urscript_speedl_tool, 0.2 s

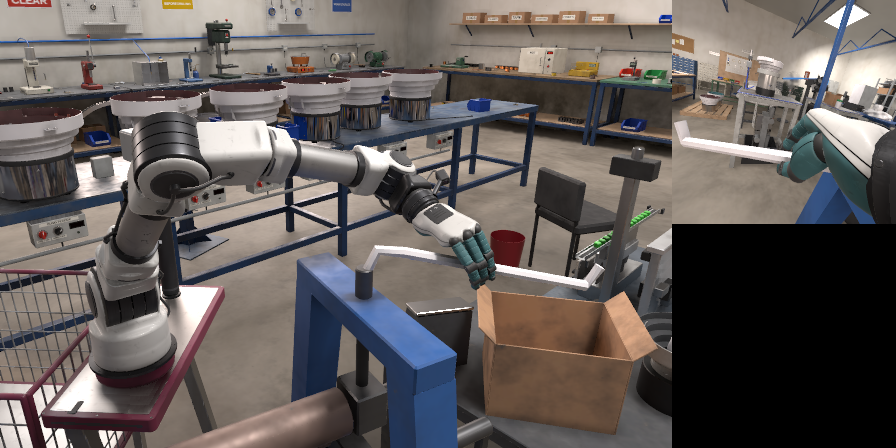R 236 376 738, 49 84 -25, 23 -40 -89, 0, tips 12 39 124, 21 52 124, 4 49 123, -13 60 121. Camera 1541, 0 36 93, 100 0 0

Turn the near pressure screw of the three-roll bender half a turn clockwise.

speedl(in_tool([-0.040, 0.105, 0.033, -0.01, -0.09, 0.74]), a=5)
rq_move(255)
set_thumb([0.000, 0.000, 0.000])
set_index([0.000, 0.000, 0.000])
set_middle([0.000, 0.000, 0.000])
set_ring([0.000, 0.000, 0.000])
